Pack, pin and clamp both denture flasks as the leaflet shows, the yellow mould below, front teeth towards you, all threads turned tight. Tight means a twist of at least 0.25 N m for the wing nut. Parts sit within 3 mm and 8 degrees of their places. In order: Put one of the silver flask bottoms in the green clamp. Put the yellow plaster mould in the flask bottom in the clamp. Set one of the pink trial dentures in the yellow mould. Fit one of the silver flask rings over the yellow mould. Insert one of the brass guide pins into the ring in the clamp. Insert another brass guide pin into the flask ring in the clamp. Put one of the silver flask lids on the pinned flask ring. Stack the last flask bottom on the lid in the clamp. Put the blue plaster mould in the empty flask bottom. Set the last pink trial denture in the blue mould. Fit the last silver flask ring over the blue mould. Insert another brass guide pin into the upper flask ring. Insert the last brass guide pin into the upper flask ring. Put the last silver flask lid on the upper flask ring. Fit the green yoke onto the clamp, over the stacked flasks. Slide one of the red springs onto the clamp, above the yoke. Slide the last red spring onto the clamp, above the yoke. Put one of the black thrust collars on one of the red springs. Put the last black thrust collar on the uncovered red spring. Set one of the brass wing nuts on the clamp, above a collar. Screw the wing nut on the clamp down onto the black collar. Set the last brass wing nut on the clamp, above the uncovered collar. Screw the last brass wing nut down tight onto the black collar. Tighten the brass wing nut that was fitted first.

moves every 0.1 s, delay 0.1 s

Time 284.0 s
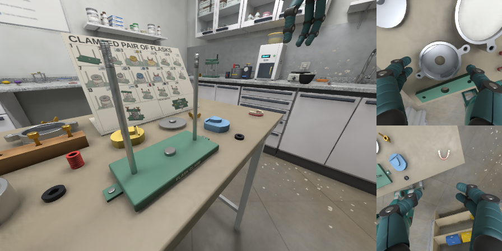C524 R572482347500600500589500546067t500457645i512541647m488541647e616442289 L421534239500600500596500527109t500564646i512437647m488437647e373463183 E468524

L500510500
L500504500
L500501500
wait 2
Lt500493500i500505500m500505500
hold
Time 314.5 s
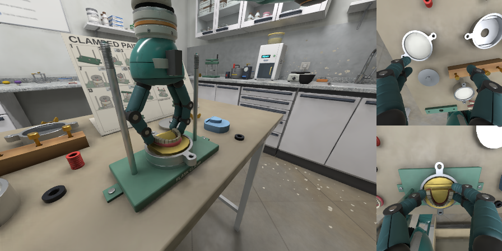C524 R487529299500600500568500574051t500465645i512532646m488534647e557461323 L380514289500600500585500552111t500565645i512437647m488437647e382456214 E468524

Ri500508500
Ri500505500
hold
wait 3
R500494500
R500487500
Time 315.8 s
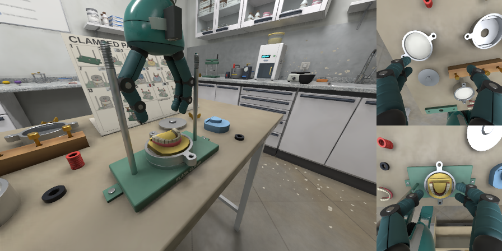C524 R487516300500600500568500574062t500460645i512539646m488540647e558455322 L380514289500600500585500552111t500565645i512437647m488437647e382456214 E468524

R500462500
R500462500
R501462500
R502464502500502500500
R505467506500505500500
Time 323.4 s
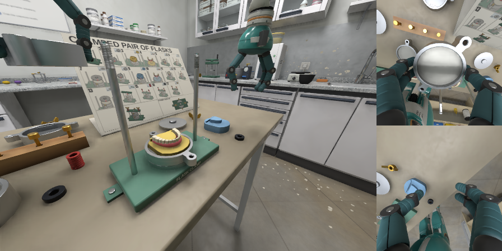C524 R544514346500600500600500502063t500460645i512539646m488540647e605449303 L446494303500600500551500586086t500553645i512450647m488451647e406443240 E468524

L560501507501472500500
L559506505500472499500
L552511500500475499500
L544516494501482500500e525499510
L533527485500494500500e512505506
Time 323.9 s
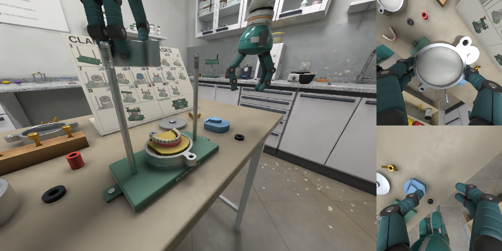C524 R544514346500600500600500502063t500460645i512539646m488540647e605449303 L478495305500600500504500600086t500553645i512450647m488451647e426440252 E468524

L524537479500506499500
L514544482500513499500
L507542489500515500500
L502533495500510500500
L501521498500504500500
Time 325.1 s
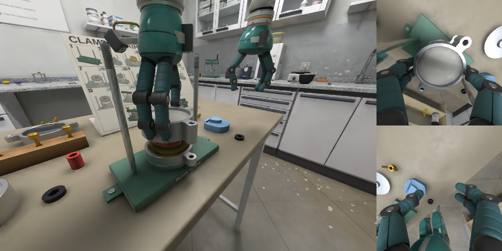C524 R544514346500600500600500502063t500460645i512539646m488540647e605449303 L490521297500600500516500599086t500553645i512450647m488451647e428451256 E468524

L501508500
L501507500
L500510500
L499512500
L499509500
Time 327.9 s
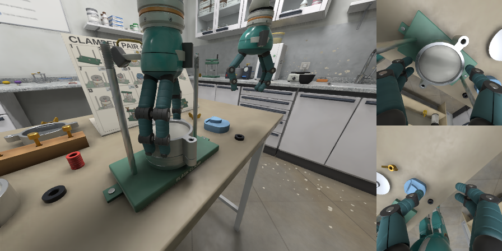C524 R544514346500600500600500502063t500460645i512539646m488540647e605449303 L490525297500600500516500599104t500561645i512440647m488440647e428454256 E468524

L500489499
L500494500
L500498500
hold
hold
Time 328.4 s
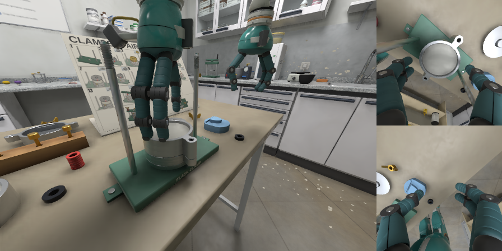C524 R544514346500600500600500502063t500460645i512539646m488540647e605449303 L490520297500600500516500599104t500561645i512440647m488440647e428451255 E468524

L500490502500498500500t500494501i500503500m500503500
L500481506500496500500t500486501i500511500m500511500
L496479515500491500500t500487500i500511500
L490483522500488500500i500511500m500511500
L477489525500491500500i500511500m500511500
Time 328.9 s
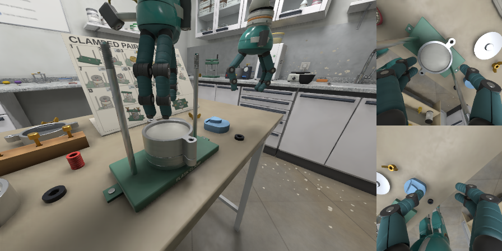C524 R544514346500600500600500502063t500460645i512539646m488540647e605449303 L488513302500600500506500600083t500549646i512450647m488449647e430448255 E468524

L463495524500498500500t500498500i500512500m500511500
L450499516500509500500t500496500i500512500m500511500
L442500507500519500500t500493500i500512500m500512500
L440501502500526500500t500491500i500512500m500512500
L440502500500530500500t500490500i500512500m500512500
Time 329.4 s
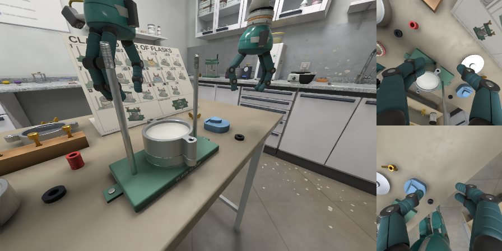C524 R544514346500600500600500502063t500460645i512539646m488540647e605449303 L464511310500600500520500598060t500543646i512466647m488465647e421449252 E468524

L441504498500531500500t500488500i500511500m500512500
L443506497500529500500t500488500i500506500m500506500
L452512497500523501500t500488500i500504500m500505500
L464517498500517501500t500497499i500504499m500504499
L479518499500510500500t500491497i500510497m500510497
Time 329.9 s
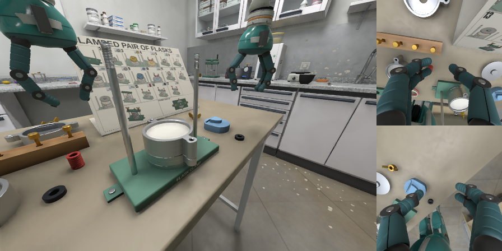C524 R544514346500600500600500502063t500460645i512539646m488540647e605449303 L435515309500600500565500576031t500526646i512478647m488478647e404454242 E468524

L491516500501504500500t500498500i500501500m500502500
L498510500t500492499i500504499m500504499
Lt500500501i500496501m500496501
L500500500t500500501
Li500496501m500496501
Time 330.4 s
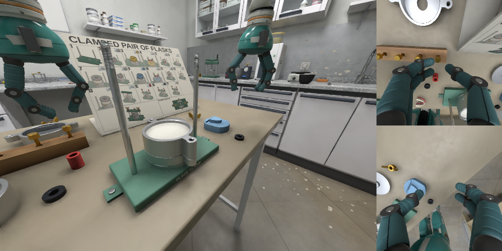C524 R544514346500600500600500502063t500460645i512539646m488540647e605449303 L431520309500600501570499572022t500521645i512482646m488482646e401457240 E468524

hold
hold
L500507499499500500500
L501515499
L501519500
L501518500
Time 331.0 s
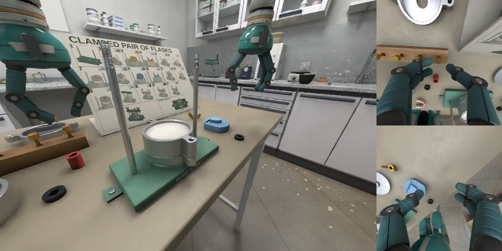C524 R544514346500600500600500502063t500460645i512539646m488540647e605449303 L431524309500600500570500572026t500522646i512479647m488479647e401459241 E468524

L500514499
L500508500
L500503500
hold
hold
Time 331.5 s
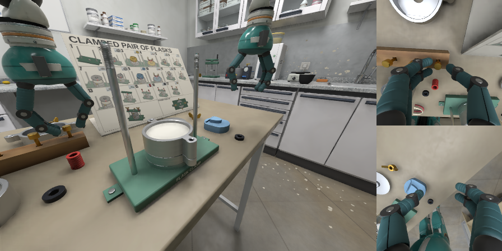C524 R544514346500600500600500502063t500460645i512539646m488540647e605449303 L431530309500600500570500572026t500522646i512479647m488479647e401462241 E468524

hold
L500500500t500495500i500505500m500505500
hold
Lt500495500i500505500m500505500
Lt500495500i500505500m500505500
Lt500495500i500505500m500505500
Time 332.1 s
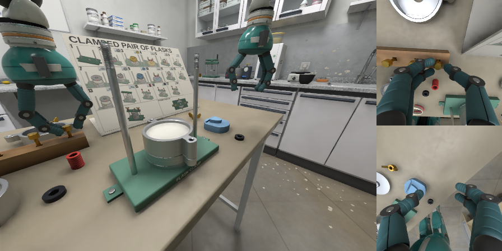C524 R544514346500600500600500502063t500460645i512539646m488540647e605449303 L431530309500600500570500572016t500517646i512484647m488484647e401462241 E468524

Lt500495500i500505500m500505500
Lt500495500i500505500m500505500
Lt500500499i500501500m500505500
Lt500501500m500505500
Li500500499m500506500
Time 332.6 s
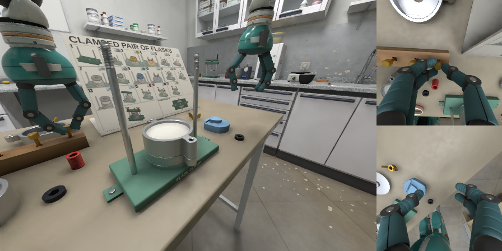C524 R544514346500600500600500502063t500460645i512539646m488540647e605449303 L431530309500600500570500572007t500513646i512487647m488491647e401462241 E468524

Lt500496499i500504499m500502499
Lt500491497i500506498m500503498
Li500507498
hold
Li500508497
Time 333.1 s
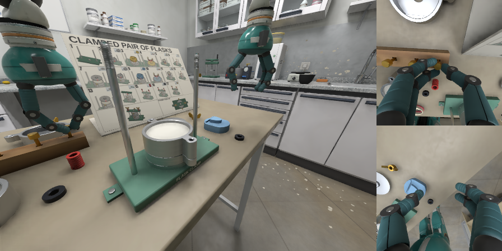C524 R544514346500600500600500502063t500460645i512539646m488540647e605449303 L431530309500600500570500572003t500511645i512487647m488494646e401462241 E468524

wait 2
L500495500
L500488500
L500479500e501485499
L501471500
L504462500
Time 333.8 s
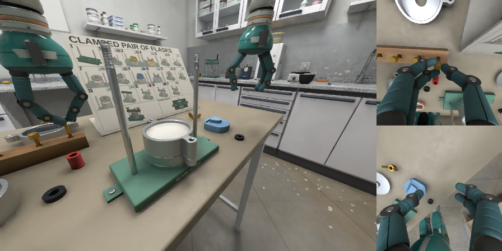C524 R544514346500600500600500502063t500460645i512539646m488540647e605449303 L431523309500600500570500572003t500511645i512487647m488495646e401459240 E468524

L509458498500499500500
L524462495500496500500
L541470492499494500500
L553477491500492500500
L559481491500491500500
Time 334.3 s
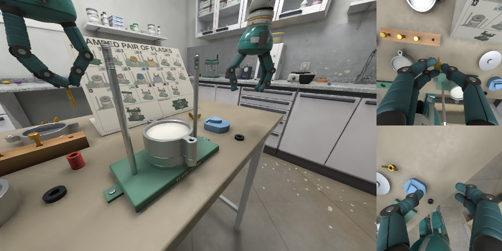C524 R544514346500600500600500502063t500460645i512539646m488540647e605449303 L444504306500600500565500576003t500511645i512487647m488495646e405448242 E468524

L561485490500491500500
L561487488500491500500
L561491485500491499500
L560496482500491499500
L557503477500492500500
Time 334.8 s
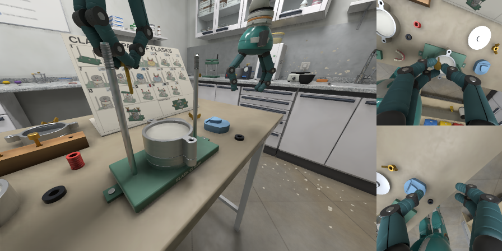C524 R544514346500600500600500502063t500460645i512539646m488540647e605449303 L478497299500600500551500586003t500511645i512487647m488495646e420441249 E468524

L553509473500494500500e528493509
L542519476500495499500e522499508
L528526483
L514525491500499499500t500492496i500510496
L504520497t500493497i500509497m500501500
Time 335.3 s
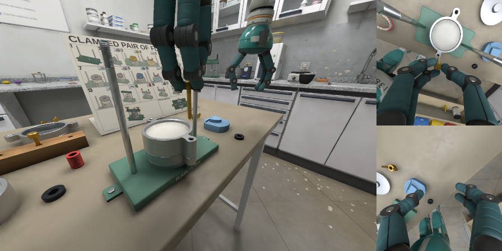C524 R544513346500600500600500502063t500460645i512539646m488540647e605449303 L500506288500600500543500591003t500511645i512487647m488495646e433440254 E468524

L501511499m500501500
L500503500t500494498
Lm500501500
hold
hold
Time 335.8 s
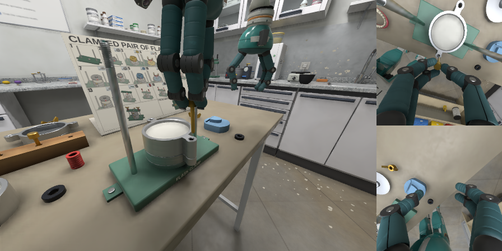C524 R544513346500600500600500502063t500460645i512539646m488540647e605449303 L501510287500600500542500591003t500511645i512487647m488494646e433442255 E468524

L500502501498500502500
L500503501496500504500
L500504501
L500505500
L499506500500500501500
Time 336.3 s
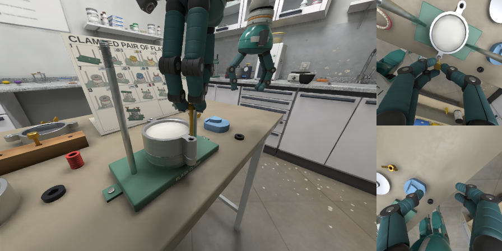C524 R544514346500600500600500502063t500460645i512539646m488540647e605449303 L501511287497600496542505591003t500511645i512487647m488494646e436443256 E468524

L499507500
L500512500
L501517500
L500519500
L500518500
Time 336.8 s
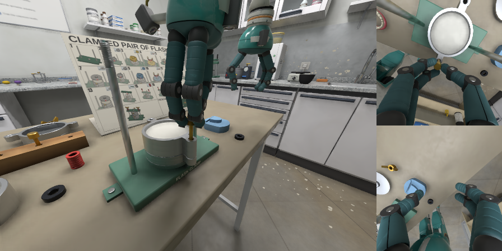C524 R544514346500600500600500502063t500460645i512539646m488540647e605449303 L501518287496600496542505591003t500511645i512487647m488494646e436446257 E468524

L500513500
L500507500
hold
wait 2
Lt500497499i500505498m500500499
Lt500499500i500501500m500501500
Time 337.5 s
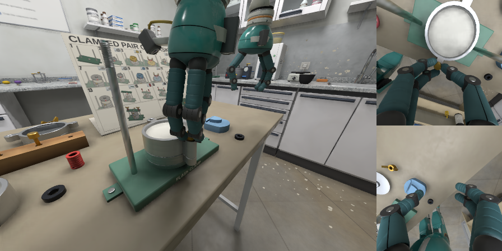C524 R544514346500600500600500502063t500460645i512539646m488540647e605449303 L501523287496600496542505591003t500511645i512487647m488494646e437449258 E468524

Lt500502500i500498500m500498500
Lt500503500i500497500m500497501
Lt500504499i500496499m500495500
Lt500508500i500493499m500488500
Lm500488500
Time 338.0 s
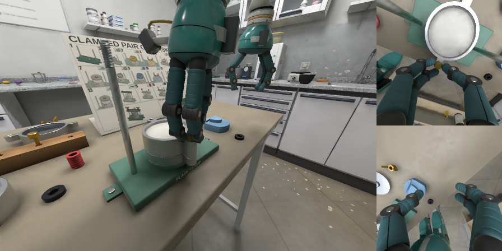C524 R544514346500600500600500502063t500460645i512539646m488540647e605449303 L501523287496600496542505591009t500514645i512484647m488492646e437449258 E468524

Li500497500
Lt500503500
hold
Lt500501500m500499500
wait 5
L500495500
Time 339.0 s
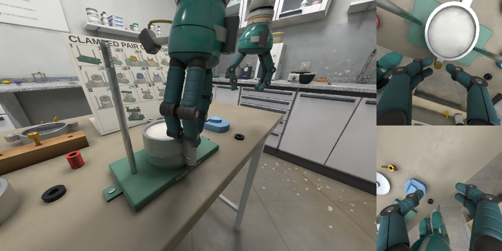C524 R544514346500600500600500502063t500460645i512539646m488540647e605449303 L501523287496600496542505591025t500522646i512479647m488480646e437449258 E468524

L499488500
L498477501
L495468503500502500500
L487460509500505500500
L478457516500507499500
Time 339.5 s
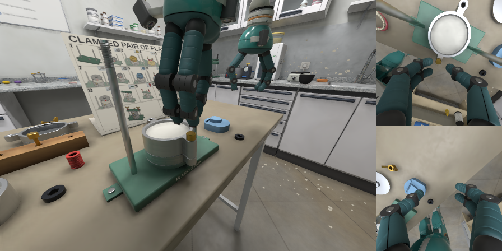C524 R544514346500600500600500502063t500460645i512539646m488540647e605449303 L499513288496600497543505590025t500522646i512479647m488480646e436444256 E468524

L468464525500507499500
L458477529500507499500
L448492522500506499500
L441502511501505499500
L439508503501505500500
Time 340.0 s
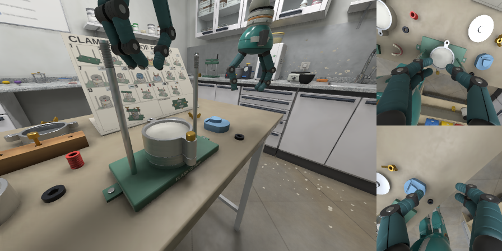C524 R544514346500600500600500502063t500460645i512539646m488540647e605449303 L480498300498600497554503584025t500522646i512480647m488480646e425440251 E468524

L439511498501506500500
L439513496501506499500
L439515496500505499500
L440518498500505500500e470510476
L442521499500506500500
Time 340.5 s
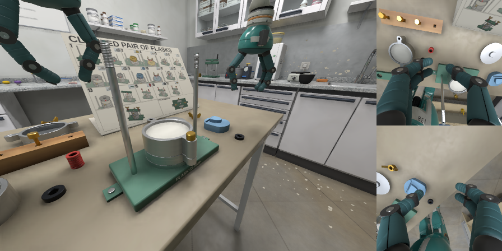C524 R544514346500600500600500502063t500460645i512539646m488540647e605449303 L446504300500600499563501578025t500522646i512480647m488480646e403446239 E468524

L450525500500506500500
L462530501500504500500
L477526502
L491519501500501500500
L498510500
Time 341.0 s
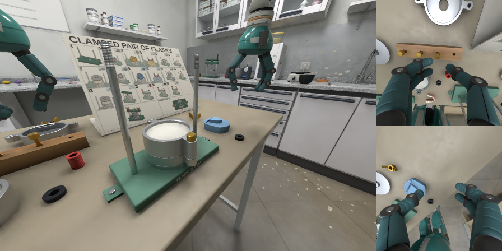C524 R544514346500600500600500502063t500460645i512539646m488540647e605449303 L423518300500600499569500572025t500522646i512479647m488480646e393455231 E468524

hold
hold
hold
hold
L501508500
L501515500501500500500
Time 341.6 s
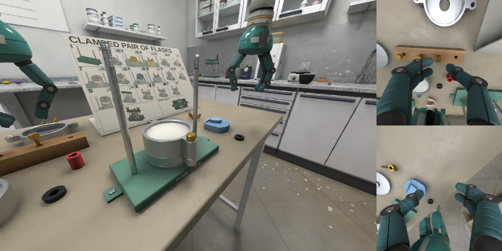C524 R544514346500600500600500502063t500460645i512539646m488540647e605449303 L422521300500600500570500572025t500522646i512479647m488480646e393456231 E468524

L501519500
L500518500
L500514500
L500509500
hold
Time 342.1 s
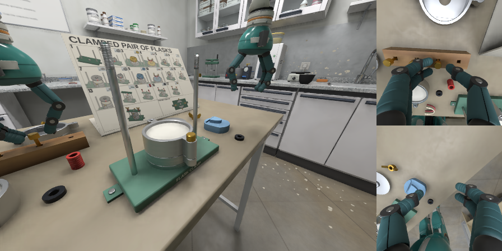C524 R544514346500600500600500502063t500460645i512539646m488540647e605449303 L422530300500600500570500572025t500522646i512479647m488480646e392460232 E468524

hold
hold
L499500501
L498500502
hold
hold
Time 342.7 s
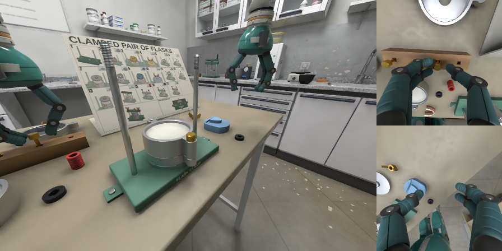C524 R544514346500600500600500502063t500460645i512539646m488540647e605449303 L422530300500600500570500572025t500522646i512479647m488480646e392461232 E468524

hold
Lt500495500i500506500m500505500
hold
Lt500495500i500506500
Lt500495500i500506500m500505500
Lt500495500i500506500m500505500
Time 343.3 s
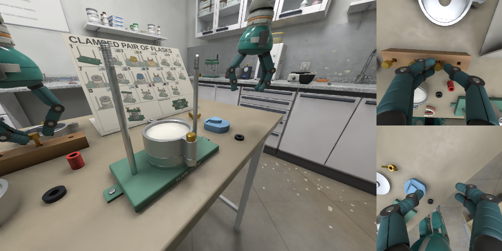C524 R544514346500600500600500502063t500460645i512539646m488540647e605449303 L422530300500600500570500572015t500517646i512485647m488484646e393461232 E468524

Lt500495500i500506500m500505500
Lt500495500i500506500m500505500
Lt500499500i500503500m500501500
Lt500496498i500503498m500503499
Lt500492496i500506496m500505497
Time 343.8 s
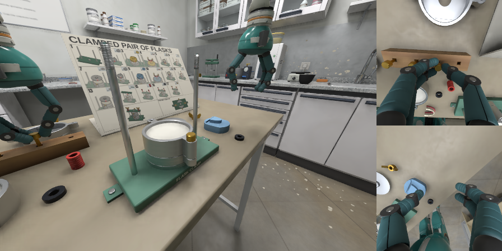C524 R544514346500600500600500502063t500460645i512539646m488540647e605449303 L422530300500600500570500572007t500513646i512491648m488488647e393461232 E468524

Lt500491496m500506497
Lt500494497i500505498m500505498
hold
Li500504499
hold
hold
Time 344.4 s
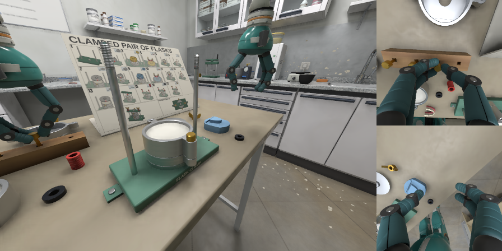C524 R544514346500600500600500502063t500460645i512539646m488540647e605449303 L422530300500600500570500572004t500511645i512491646m488489646e393461232 E468524

L500495500
L500488500
L500480501
L501475500
L502469500
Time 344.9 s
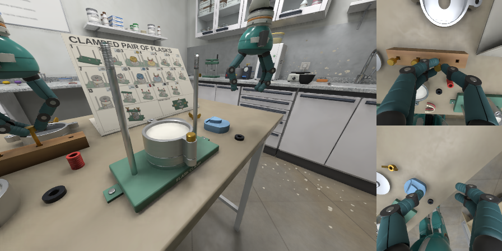C524 R544514346500600500600500502063t500460645i512539646m488540647e605449303 L422525300500600500570500572004t500511645i512491647m488489646e393459232 E468524

L507466501500501500500
L520468503500504500500
L536473505499507500500
L549479507499509500500e524485521
L556484508500510500500
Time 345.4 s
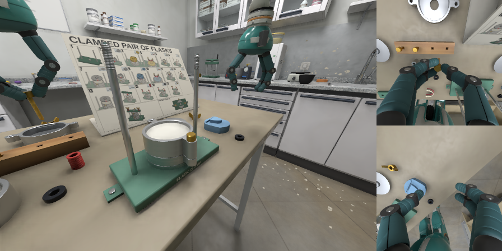C524 R544514346500600500600500502063t500460645i512539646m488540647e605449303 L431509302500600500574500568004t500511645i512491647m488489646e397451235 E468524

L559488508500510500500
L560491509500511500500
L560496509500511500500
L558500508500510500500
L549507507500509500500
